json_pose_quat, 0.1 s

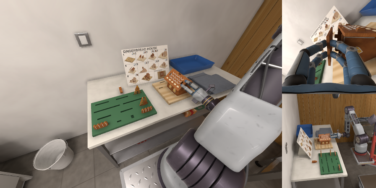R 639 -299 146, 99 13 4, 12 -71 -69, 3, tips 18 -10 146, 18 9 146, -18 9 146, -18 -9 147. Base. Camera 290 159 531, 67 -27 -69, -38 -93 0
{"arm": {"position": [0.639, -0.299, 0.146], "rotation": [0.313, -0.657, 0.217, -0.650], "gripper": 0.003, "thumb": [0.018, -0.010, 0.146], "index": [0.018, 0.009, 0.146], "middle": [-0.018, 0.009, 0.146], "ring": [-0.018, -0.009, 0.147]}, "base": [0.000, 0.000, 0.000]}

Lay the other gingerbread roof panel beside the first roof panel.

{"arm": {"position": [0.639, -0.302, 0.143], "rotation": [0.318, -0.654, 0.221, -0.650], "gripper": 0.000, "thumb": [0.019, 0.000, 0.142], "index": [0.018, -0.007, 0.138], "middle": [-0.018, -0.007, 0.139], "ring": [-0.018, 0.008, 0.139]}}
